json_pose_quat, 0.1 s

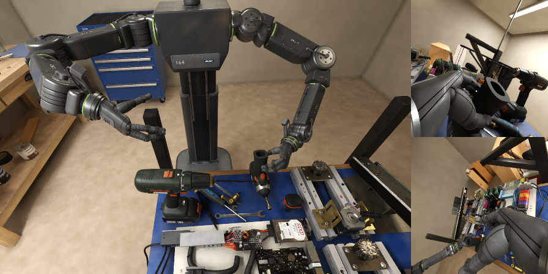R 529 -96 409, -45 88 -18, 83 34 -44, 81, tips 13 -10 103, 18 89 104, 3 90 105, -11 90 102, -24 88 86. L 491 218 141, 11 -94 -33, -98 -4 -21, 39, tips 9 -13 104, 19 -65 105, 4 -64 105, -9 -36 47, -18 -35 43. Camera 906 22 699, -71 0 -71, 4 100 -4
{"right": {"position": [0.529, -0.096, 0.409], "rotation": [0.610, -0.540, -0.545, -0.199], "gripper": 0.081, "thumb": [0.013, -0.010, 0.103], "index": [0.018, 0.089, 0.104], "middle": [0.003, 0.090, 0.105], "ring": [-0.011, 0.090, 0.102], "little": [-0.024, 0.088, 0.086]}, "left": {"position": [0.491, 0.218, 0.141], "rotation": [0.334, 0.546, -0.605, 0.473], "gripper": 0.039, "thumb": [0.009, -0.013, 0.104], "index": [0.019, -0.065, 0.105], "middle": [0.004, -0.064, 0.105], "ring": [-0.009, -0.036, 0.047], "little": [-0.018, -0.035, 0.043]}}

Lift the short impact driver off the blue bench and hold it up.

{"right": {"position": [0.519, -0.106, 0.399], "rotation": [0.722, -0.456, -0.463, -0.237]}, "left": {"position": [0.482, 0.211, 0.218], "rotation": [0.343, 0.528, -0.608, 0.484], "gripper": 0.025, "thumb": [0.017, -0.053, 0.089], "index": [0.018, -0.044, 0.100], "middle": [0.004, -0.044, 0.097]}}
